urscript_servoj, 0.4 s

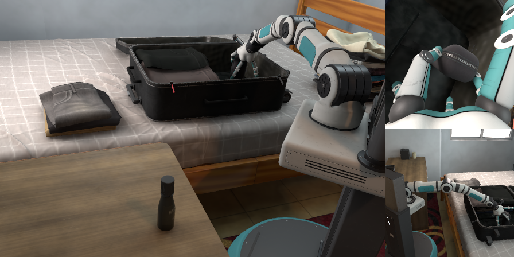R joints 56 74 42 13 19 89, 583 -748 727, 46 -55 -70, -86 -47 -19, 122, tips 0 -38 155, 111 -36 130, 29 43 153, -69 95 129, -117 -38 124. Torso joints 511. Camera 73 1041 1354, 33 -80 -50, -90 -42 7
servoj([0.9817, 1.2894, 0.7287, 0.2345, 0.3330, 1.5460])
rq_move(58)
set_thumb([0.000, -0.038, 0.155])
set_index([0.111, -0.036, 0.130])
set_middle([0.029, 0.043, 0.153])
set_ring([-0.069, 0.095, 0.129])
set_little([-0.117, -0.038, 0.124])
set_torso([0.511])

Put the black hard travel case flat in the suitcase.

servoj([0.9816, 1.3003, 0.7273, 0.2407, 0.3232, 1.5384])
rq_move(82)
set_thumb([0.000, -0.025, 0.152])
set_middle([0.021, 0.025, 0.151])
set_little([-0.119, -0.039, 0.123])
